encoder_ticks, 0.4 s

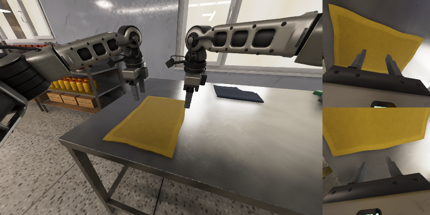R joints 121 8 -109 66 -63 84 -33, 528 -21 135, 15 3 -99, 99 -7 15, 56. L joints 108 32 -88 73 -84 99 128, 546 187 141, 15 0 -99, 99 -7 15, 57. Torso joints 228. Base. Head 10 30. Camera 129 16 326, 85 15 -50, 17 -98 0
3420,2141,806,2797,1336,3004,1669,56,3282,2407,1047,2874,1094,3178,3501,57,228,0,0,2048,2162,2390

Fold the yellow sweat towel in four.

3348,2070,803,2657,1349,3016,1644,60,3241,2377,1031,2748,1085,3171,3377,57,228,0,0,2048,2162,2390
